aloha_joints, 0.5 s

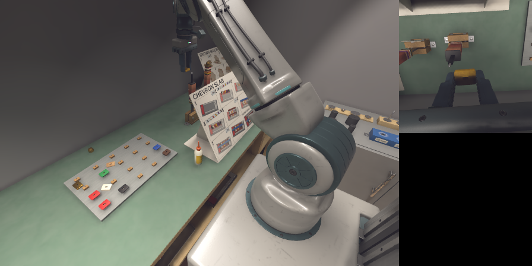R joints 10 48 -39 65 29 75 -47, 611 -311 291, 1 0 -100, -3 100 0, 30. Torso joints 586. Base. Camera 82 300 562, 46 -63 -62, -80 -60 1
[0.170, 0.838, -0.676, 1.137, 0.501, 1.317, -0.824, 0.27, 0.586, 0.000, 0.000, 0.000]

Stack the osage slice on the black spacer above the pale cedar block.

[0.228, 0.877, -0.669, 1.064, 0.512, 1.345, -0.812, 0.18, 0.586, 0.000, 0.000, 0.000]
